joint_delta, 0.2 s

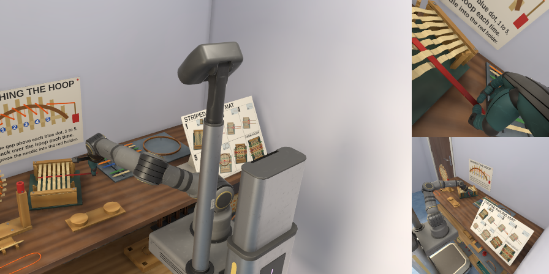R joints -81 57 -76 93 38 43 31, 536 190 58, 0 0 -100, 91 -42 0, 0, tips 15 29 91, 16 47 92, 5 37 56. Torso joints 446. Base. Camera -763 869 990, 64 -62 -46, -67 -74 8

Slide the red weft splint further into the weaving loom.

R528533511421498539539499t500504499i500496498m500500499 B500500500
